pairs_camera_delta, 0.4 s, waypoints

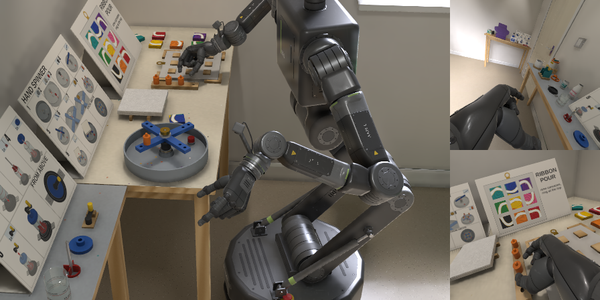R -140 -285 2339, -43 89 -15, -83 -32 46, 19, tips 15 23 124, 15 71 125, 6 43 74, -10 41 66, -22 39 59. L -54 137 1546, -82 49 28, -6 -57 82, 60, tips 15 4 124, 15 -98 125, 6 -43 75, -10 -40 66, -21 -39 60. Base. Camera 1162, 0 -82 -57

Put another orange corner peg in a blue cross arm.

R: position x=-18 y=+23 z=-1 rotation rx=+0.1 ry=-0.4 rz=+0.0 thumb thumb_x=+0 thumb_y=+0 thumb_z=+0 index index_x=+0 index_y=+0 index_z=+0 middle middle_x=+0 middle_y=+0 middle_z=+0 ring ring_x=+0 ring_y=+0 ring_z=+0 little little_x=+0 little_y=+0 little_z=+0 | L: position x=+0 y=+0 z=+0 grip=+1 thumb thumb_x=+0 thumb_y=+1 thumb_z=+0 index index_x=+0 index_y=+0 index_z=+0 middle middle_x=+0 middle_y=+0 middle_z=+0 ring ring_x=+0 ring_y=+0 ring_z=+0 little little_x=+0 little_y=+0 little_z=+0 | base forward=+0 left=+0 turn_left=+0.0
